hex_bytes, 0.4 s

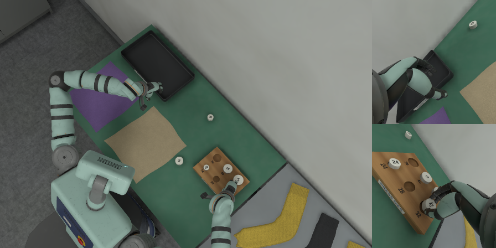R 191 1499 212, 0 100 0, 60 0 80, 24, tips 13 22 104, 19 59 105, 3 59 105. L -128 1454 628, 0 100 0, -75 0 -66, 50, tips 13 -8 105, 18 -70 105, 3 -71 105. Base. Camera 1555, 1 95 32, 100 -1 0

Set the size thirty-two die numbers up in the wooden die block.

8187F1809800800800E288008008008008008008008008008008008008008008005EA800800800800800800800800800800800800
